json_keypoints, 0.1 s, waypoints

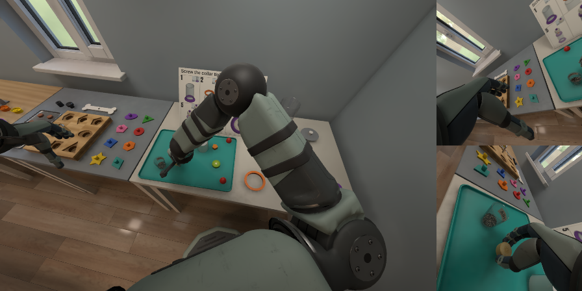R 491 40 38, -1 1 -100, 95 30 0, 25, tips 13 20 104, 20 57 106, 5 59 105, -8 35 51. L 463 280 299, 0 -1 -100, -100 0 0, 81, tips 13 10 103, 18 -89 104, 3 -89 105, -11 -90 102. Base. Head -20 54. Camera 123 -23 612, 55 -20 -81, -34 -94 0
{"right": {"points": [491.7, 38.2, 158.2, 469.3, 32.8, 38.3, 512.3, 46.3, 38.1], "thumb": [12.7, 20.4, 104.1], "index": [20.0, 57.5, 105.5], "middle": [5.3, 58.6, 105.5], "ring": [-8.3, 35.0, 51.1]}, "left": {"points": [462.7, 281.3, 418.7, 412.6, 280.4, 298.7, 513.2, 280.4, 298.8], "thumb": [12.6, 10.3, 103.3], "index": [17.7, -89.0, 104.3], "middle": [3.4, -89.5, 105.3], "ring": [-10.5, -90.1, 102.1]}, "base": [0.0, 0.0, 0.000], "head": [-0.350, 0.943]}

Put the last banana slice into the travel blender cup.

{"right": {"points": [484.3, 20.7, 198.2, 469.3, 16.1, 78.2, 498.6, 25.4, 78.2], "thumb": [12.7, 24.6, 103.7], "index": [20.1, 57.2, 104.5], "middle": [5.3, 55.7, 104.5], "ring": [-8.3, 35.0, 51.0]}, "left": {"points": [462.4, 279.6, 419.2, 412.0, 279.6, 299.2, 512.6, 279.6, 299.2]}, "base": [-0.3, -0.2, 0.000], "head": [-0.348, 0.938]}
